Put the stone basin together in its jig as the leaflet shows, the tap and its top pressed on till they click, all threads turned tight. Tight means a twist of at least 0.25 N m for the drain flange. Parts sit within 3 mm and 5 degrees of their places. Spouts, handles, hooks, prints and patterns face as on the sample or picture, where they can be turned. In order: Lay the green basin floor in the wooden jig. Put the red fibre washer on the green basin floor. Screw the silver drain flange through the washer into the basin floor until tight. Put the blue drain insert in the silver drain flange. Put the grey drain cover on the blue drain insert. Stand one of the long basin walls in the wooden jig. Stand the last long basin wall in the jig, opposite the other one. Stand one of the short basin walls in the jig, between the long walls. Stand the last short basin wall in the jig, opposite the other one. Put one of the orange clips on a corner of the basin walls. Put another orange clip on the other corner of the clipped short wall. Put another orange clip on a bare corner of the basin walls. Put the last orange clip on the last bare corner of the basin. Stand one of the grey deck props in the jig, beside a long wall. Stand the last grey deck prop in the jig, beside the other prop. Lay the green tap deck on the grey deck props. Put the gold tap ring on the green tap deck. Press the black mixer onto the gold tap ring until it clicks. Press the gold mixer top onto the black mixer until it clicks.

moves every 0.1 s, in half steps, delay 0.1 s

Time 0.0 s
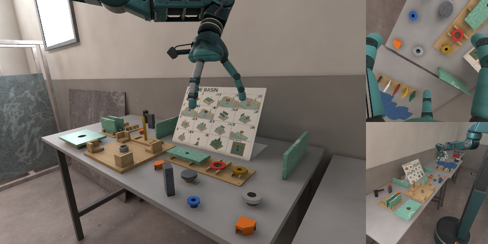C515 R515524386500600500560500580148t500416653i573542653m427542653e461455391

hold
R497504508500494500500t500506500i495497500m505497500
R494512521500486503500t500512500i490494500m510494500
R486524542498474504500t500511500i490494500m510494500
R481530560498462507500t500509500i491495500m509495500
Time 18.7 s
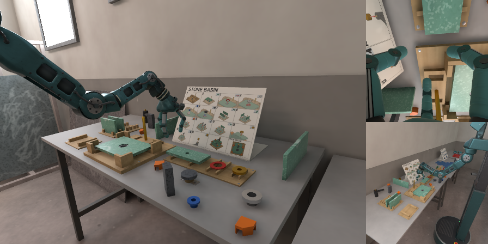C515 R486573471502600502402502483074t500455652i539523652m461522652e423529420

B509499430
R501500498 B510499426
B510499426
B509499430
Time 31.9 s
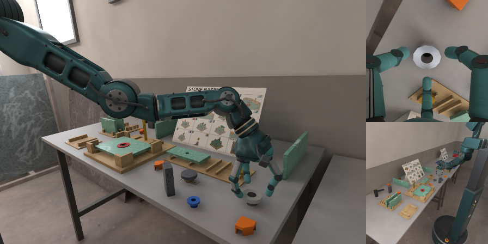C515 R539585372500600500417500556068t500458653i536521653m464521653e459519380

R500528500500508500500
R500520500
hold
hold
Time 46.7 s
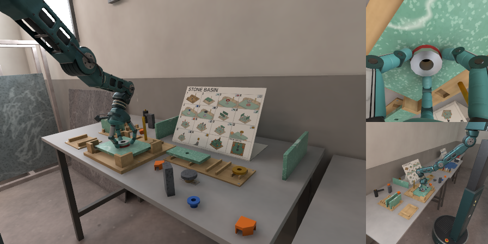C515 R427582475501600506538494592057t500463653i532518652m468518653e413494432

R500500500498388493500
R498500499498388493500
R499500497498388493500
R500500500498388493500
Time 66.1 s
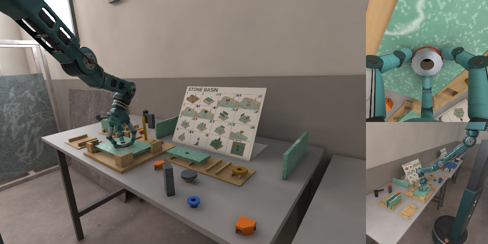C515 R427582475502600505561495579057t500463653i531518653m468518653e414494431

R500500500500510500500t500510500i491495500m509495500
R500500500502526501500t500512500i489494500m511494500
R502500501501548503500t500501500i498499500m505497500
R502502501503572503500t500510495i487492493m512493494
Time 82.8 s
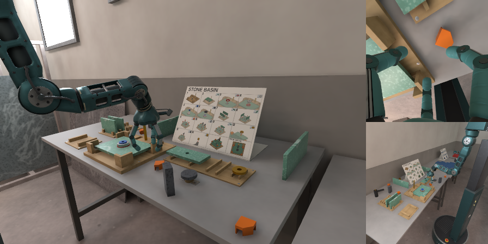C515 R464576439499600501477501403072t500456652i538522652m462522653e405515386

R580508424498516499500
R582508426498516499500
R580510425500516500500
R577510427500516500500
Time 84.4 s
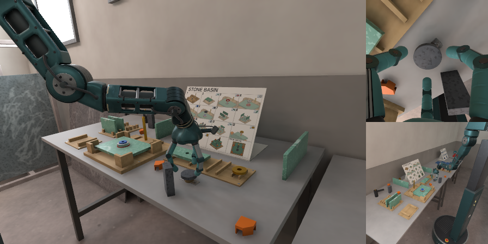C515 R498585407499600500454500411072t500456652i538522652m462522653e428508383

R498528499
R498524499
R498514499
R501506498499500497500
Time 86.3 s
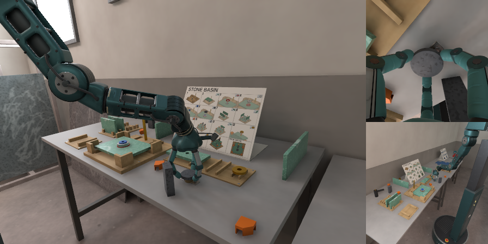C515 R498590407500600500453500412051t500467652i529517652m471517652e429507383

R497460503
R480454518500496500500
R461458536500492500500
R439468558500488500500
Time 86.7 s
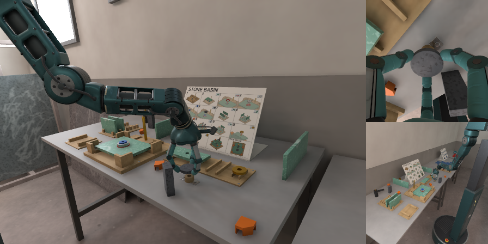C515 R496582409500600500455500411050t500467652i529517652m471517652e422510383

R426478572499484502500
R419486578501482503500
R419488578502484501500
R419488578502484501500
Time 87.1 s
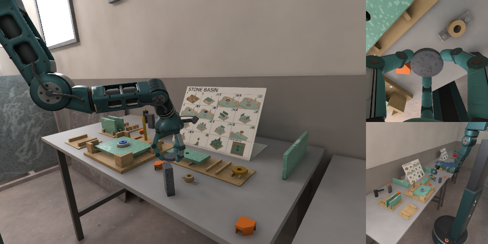C515 R480578424500600500465500406050t500467652i529517652m471517652e411514386

R420488576500482500500
R419486578500482500500
R419486578502484501500
R419488578501484503500
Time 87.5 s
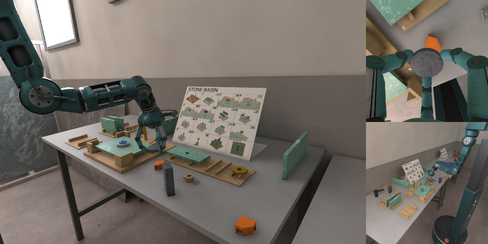C515 R463575440501600500477500403050t500467652i529517652m471517652e403515387

R419488578501482503500
R419488578502482501500
R419486578502482501500
R420486576500484500500
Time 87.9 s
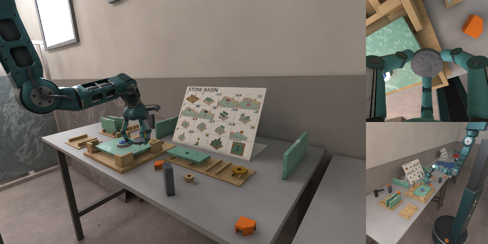C515 R446573457500600500490500401050t500467652i529517652m471517652e401515390

R425488574502484501500m510493496
R433490564502486501500m510493496
R443496553501488503500m510493496
R463508535501492503500m510493496
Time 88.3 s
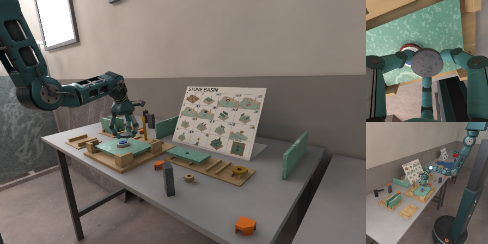C515 R431570471501600500501500400050t500467652i529517652m471517652e400514396

R480520518500496500500m510493497
R493518506500498500500m510493497
Rm510493497
Rm510493496
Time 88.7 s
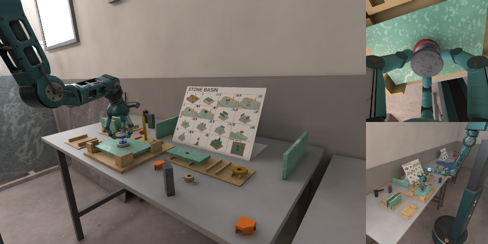C515 R427573475500600500504500400050t500467652i529517652m471517652e400513398

Rm510492496
Rm510492496
Rm509493496
R500502500m509492496
R498506499m509492497
R498510499499500502500m509492497
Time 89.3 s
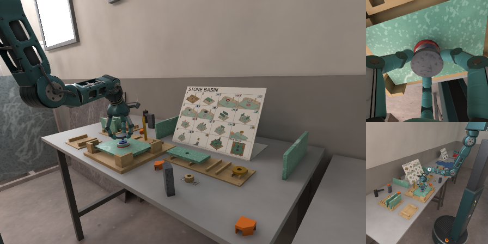C515 R427574475500600500504500400050t500467652i529517652m471517652e400514397

R498512499m509492497
R500510500m510492497
R500512500m510492497
R500512500m509492497
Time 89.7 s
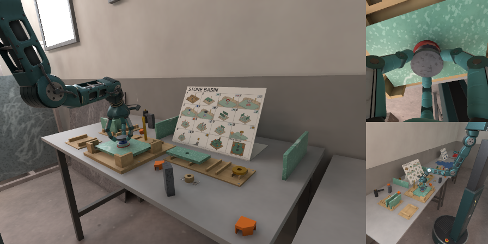C515 R427576475499600500504500400050t500467652i529517652m471517652e401513398

R501510498m509492496
R501510498m509492496
R501510498m509492496
R500508500i491494497m509492497
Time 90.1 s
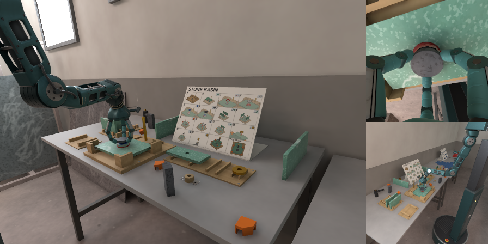C515 R427579475499600500504500400050t500467652i529517652m471517652e401513398

Ri491494497m509492497
Ri492494497m509492496
Ri492494497m509492496
R500504500i492494497m509492496
Ri492494497m509492497
Ri492494497m509492497
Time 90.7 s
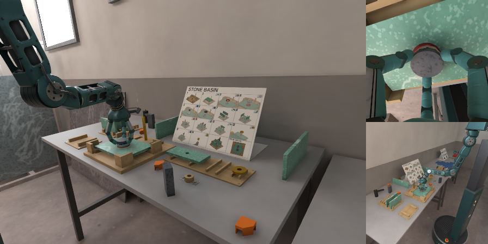C515 R427579475499600500504500400050t500467652i529517652m471517652e401513398

Rt500505499i494496499m506494498
R500502500t500501500i499499500m502499500
R500500500t500499500i501500500m499500500
Rt500499500i501501500m499501500
Rt500498500i502501500m498501500
Rt500497500i502501500m498501500
Rt500496500i503502500m497502500
hold
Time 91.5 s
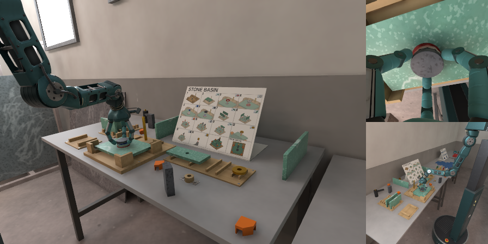C515 R427579475499600500504500400058t500463652i532518652m468519652e401513398

Rt500498500i502501500
Ri502501500m499501500
Rt500499500
R500494500t500503500i497498500m503498500
R500476500t500504500m504498500
R503458499501494498500t500504500
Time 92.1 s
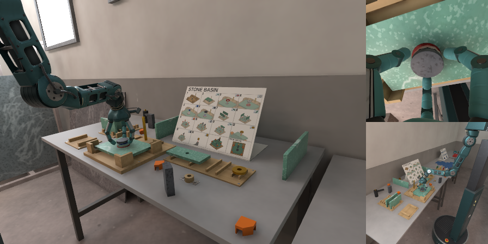C515 R427578475499600500504500400060t500462652i533519652m467519652e401513398

R510450502501478496500t500504500i497498500m504498500
R518450503503458493500t500504500i497498500m504498500
R526452505504440491500t500504500i497498500
R529456507504430489500t500502500m503498500
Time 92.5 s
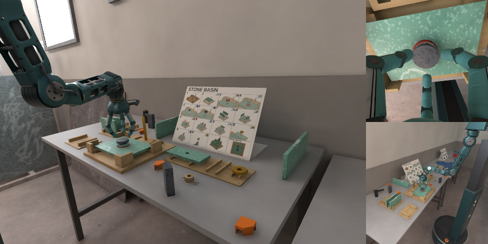C515 R429569475502600501519501402051t500466652i530517652m471517652e402513398

R533456508502426488500t500500501i501500500m500500501
R531458508501424487500t500501500i499500500m501499500
R531458508499424487500t500505499i495497499m505497498
R532460506497426484500t500501500i499499501m500500499
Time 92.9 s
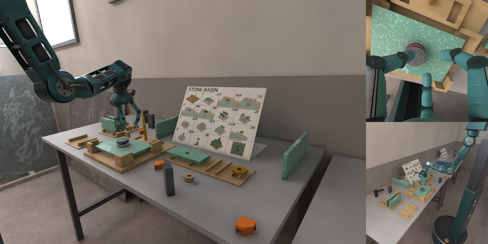C515 R436559477510599507571498430047t500469652i528516652m473516653e409510406

R530462505496432483500t500499500m499501500
R526466505495442485500
R519474505495458490500
R512484502498472493500
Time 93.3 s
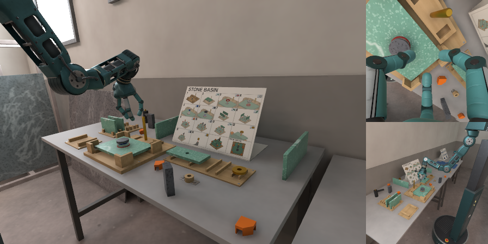C515 R442551478517598511594487469046t500469652i527516653m473515652e414506413

hold
hold
hold
B501500501
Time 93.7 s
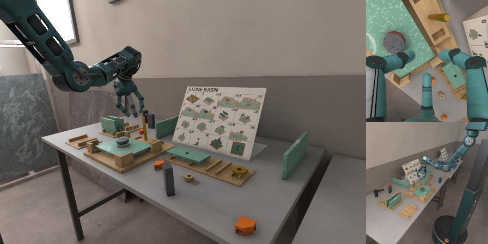C515 R443550478518598512596485477046t500469652i527516653m473516652e415505413

R500500500498500499500 B508500505
B520500512
B533501519
B544501526
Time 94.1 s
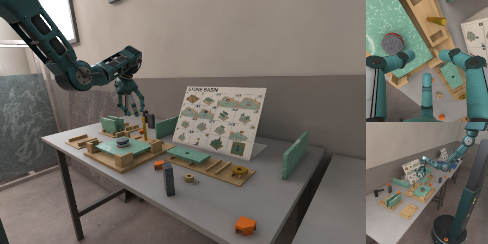C515 R445549483518598512597484480046t500469652i527516653m473516652e420505418

B553501531
R505504504 B560502535
B565502539
B567502539
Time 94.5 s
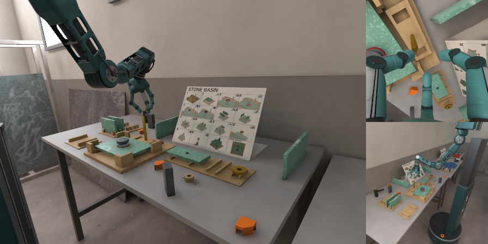C515 R456550502517598514598485490046t500469652i527516653m473516652e436505434

B566502538
B563502538
B558502534
B550502529
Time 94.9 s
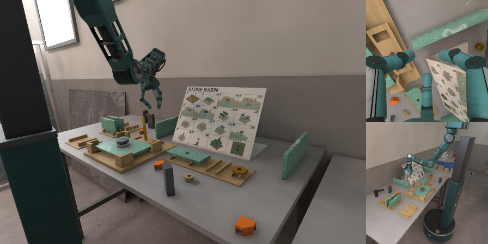C515 R465550523515598515599485501046t500469652i527516653m473516652e452505453

B539501523
B527501515
R496496495 B515500508
hold
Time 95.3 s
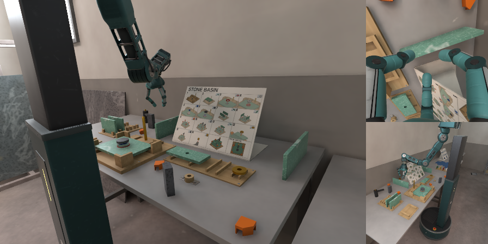C515 R468550534514598516599485506046t500469652i527516653m473516652e458505462

hold
hold
hold
hold
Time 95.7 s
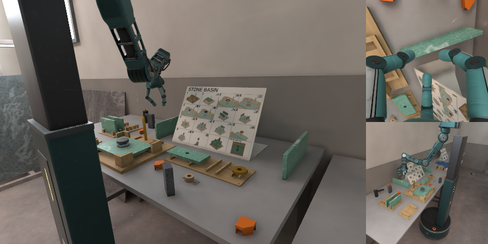C515 R467550533514598516599485506046t500469652i527516653m473516652e459505463

hold
hold
hold
hold
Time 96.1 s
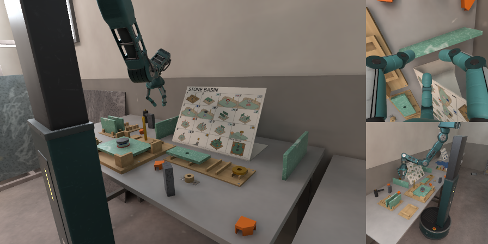C515 R468550533514598516599485506046t500469652i527516653m473516652e459505463

R505506504500490497500
R514514511500478493500
R523522520501464488500
R529528525501452483500
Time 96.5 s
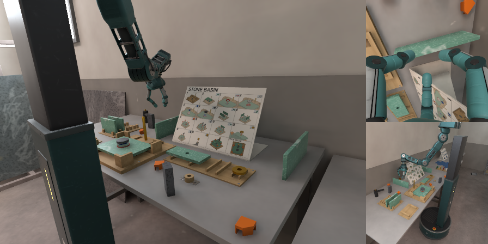C515 R470553535516597519596480520046t500469652i527516653m473516652e460504466

R532532524500442477500
R534530521498436476500
R532528517495434474500
R529524512492432474500
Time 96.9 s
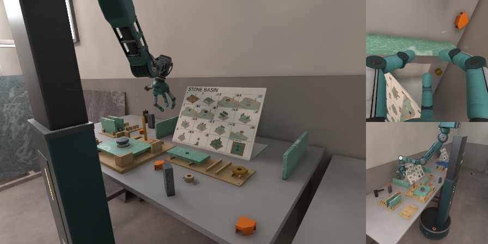C515 R478559540522594526574466559046t500469652i527516653m473516652e460499472

R522520504489432474500
R520516497489434474500
R514516491489440474500
R511518489490448477500
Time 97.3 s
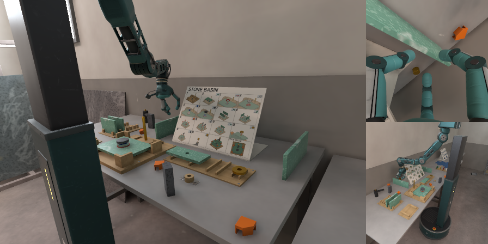C515 R482563540526592531532462587046t500469652i527516653m473516652e458498473

R508524493494464485500
R502528497496482492500
R500520500
R500508500
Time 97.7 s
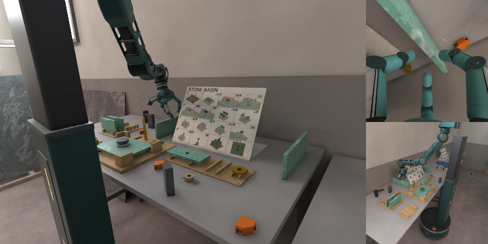C515 R483568539528591532513463592046t500469652i527516653m473516652e457499473

R500500500500500500500
hold
R500502500
R501518498
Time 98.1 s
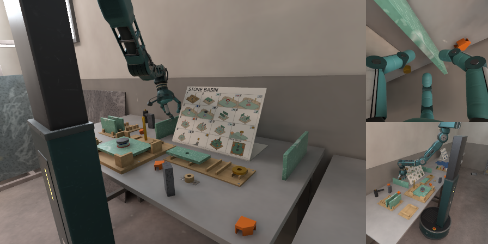C515 R483568539528591532513463592046t500469652i527516653m473516652e457499473

R500534497
R500540497
R498534499
R498522499
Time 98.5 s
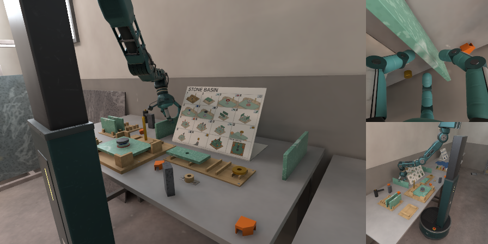C515 R483574539528591532513464592046t500469652i527516653m473516652e457498474

hold
hold
hold
R502500501
R505500504
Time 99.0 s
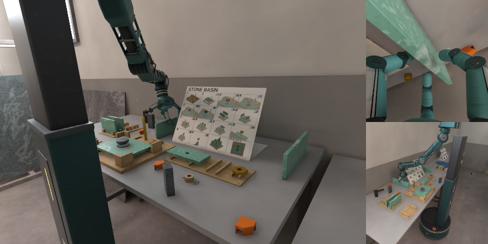C515 R483576539528591532513463592046t500469652i527516653m473516652e457498475

R505500504
R503500502
hold
hold
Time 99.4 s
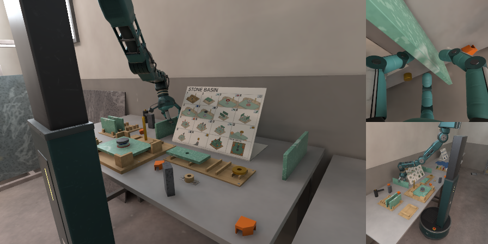C515 R483576539528591532513463592046t500469652i527516653m473516652e458497476

Rt500502500i497498499m502499500
Rt500508500i492495499m506496500
Rt500511500i489494499m510494500
Rt500512500i490494500m510494500
Rt500512500i490494500m510494500
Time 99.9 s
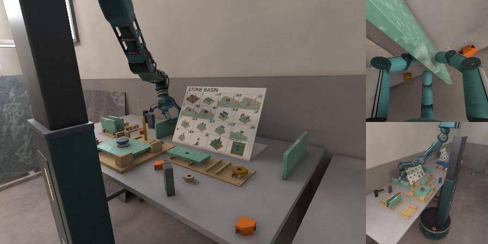C515 R483576539528591532513463592026t500479652i518511652m481511652e458497476

Rt500503499i496497498m504497498
Rt500515491i479488486m520488486
Rt500526480i465480468m533481470
Rt500526481i464479466m532481471
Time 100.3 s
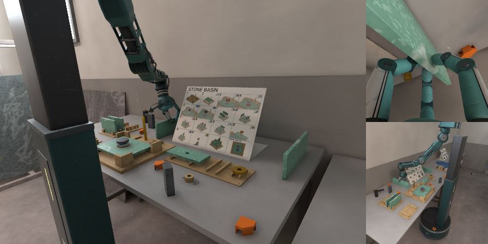C515 R483577539527591532513464592008t500491647i516509652m492505647e458497476

Rt500522485i458476460m529484475
Rt500521486i459476463m529483473
Rt500521485i458476461m530483471
Rt500521484i457475459m531482470
